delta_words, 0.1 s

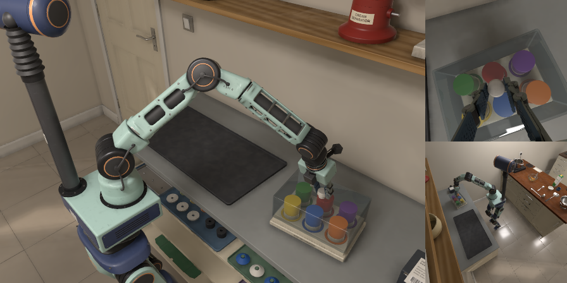R 325 887 918, 29 91 29, 70 0 -71, 33. Base. Camera 1865, -3 59 81, 100 5 0

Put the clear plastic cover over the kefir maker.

R left 1 down 10 near 1 tipaway 0 close 10 B500500500
